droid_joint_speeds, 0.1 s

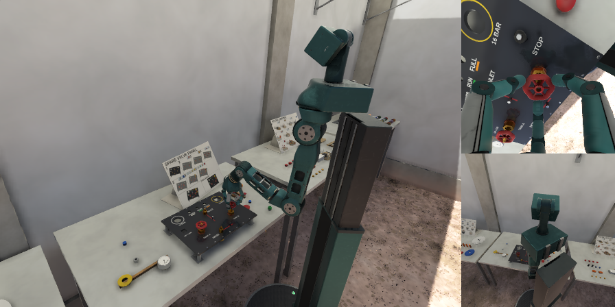R joints 30 -4 122 -11 -80 -164, 354 -182 130, 0 0 -100, -68 74 0, 48, tips 0 -32 152, 29 17 152, -28 16 152. Torso joints 796. Base. Camera 395 870 899, -2 -91 -42, -100 1 4

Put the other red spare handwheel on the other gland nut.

[-0.02, 0.01, -0.03, -0.01, 0.02, 0.02, 0.77, 0.000, 0.000, 0.000, 0.000, 0.000, 0.000, 0.000, 0.000, 0.000, 0.000, 0.000, 0.000, 0.00]
